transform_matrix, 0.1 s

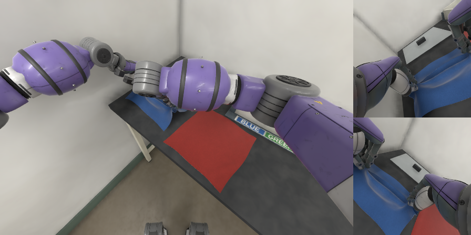R 520 21 69, 0 -1 -100, 85 -53 1, 0, tips 16 43 123, 21 52 126, 5 50 124, -13 47 122. L 628 153 66, 1 -1 -100, -78 62 -2, 0, tips 17 -35 124, 21 -50 125, 4 -46 125, -13 -47 122. Base. Head 0 54. Camera 170 0 468, 58 0 -81, 0 -100 0
right matrix: 0.528 0.850 0.004 0.520 0.850 -0.528 -0.005 0.021 -0.002 0.006 -1.000 0.069; gripper: 0.000; thumb: 0.016 0.043 0.123; index: 0.021 0.052 0.126; middle: 0.005 0.050 0.124; ring: -0.013 0.047 0.122
left matrix: -0.620 -0.785 0.014 0.628 -0.785 0.619 -0.014 0.153 0.002 -0.020 -1.000 0.066; gripper: 0.000; thumb: 0.017 -0.035 0.124; index: 0.021 -0.050 0.125; middle: 0.004 -0.046 0.125; ring: -0.013 -0.047 0.122
base: 0.000 0.000 0.000
head: 0.001 0.949

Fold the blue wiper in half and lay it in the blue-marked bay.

right matrix: 0.527 0.849 0.015 0.520 0.850 -0.527 -0.013 0.020 -0.003 0.020 -1.000 0.086; thumb: 0.020 0.074 0.105; index: 0.019 0.029 0.114; middle: 0.005 0.042 0.119
left matrix: -0.620 -0.785 0.023 0.628 -0.785 0.619 -0.014 0.152 -0.003 -0.027 -1.000 0.083; thumb: 0.020 -0.071 0.106; index: 0.018 -0.026 0.113; middle: 0.005 -0.036 0.119
